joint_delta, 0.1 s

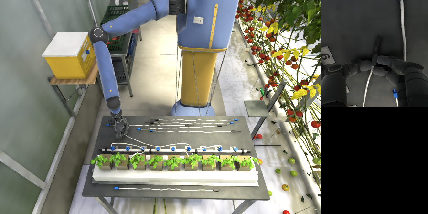R joints 84 52 -122 81 -52 1 -50, 754 -532 782, 0 0 -100, -99 17 0, 5, tips 0 -17 158, 15 15 160, -15 6 160. Torso joints 857. Base. Camera 1507 -84 2056, -63 -13 -77, -15 99 -4

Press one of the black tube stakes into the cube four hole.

R499499500499501500500495t500506497i500495498m500496497 B500500500
